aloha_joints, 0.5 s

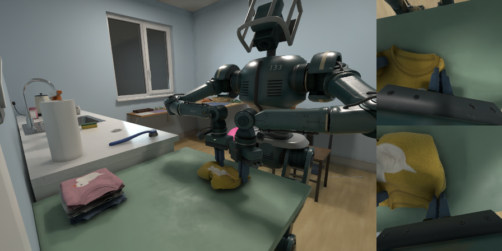R joints 69 29 -91 118 68 -86 -88, 337 -54 854, 1 5 -100, -5 -100 -5, 4. L joints 71 32 -90 111 -107 84 -122, 381 76 856, -1 -4 -100, 36 93 -5, 4. Torso joints 402. Base. Camera 897 369 1182, -66 -71 -23, -72 69 -5
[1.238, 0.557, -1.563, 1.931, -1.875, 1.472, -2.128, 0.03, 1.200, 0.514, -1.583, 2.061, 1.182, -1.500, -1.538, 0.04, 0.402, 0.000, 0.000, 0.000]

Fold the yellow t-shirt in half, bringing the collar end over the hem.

[1.237, 0.563, -1.559, 1.932, -1.869, 1.470, -2.126, 0.00, 1.199, 0.520, -1.576, 2.062, 1.193, -1.498, -1.535, 0.00, 0.401, 0.000, 0.000, 0.000]
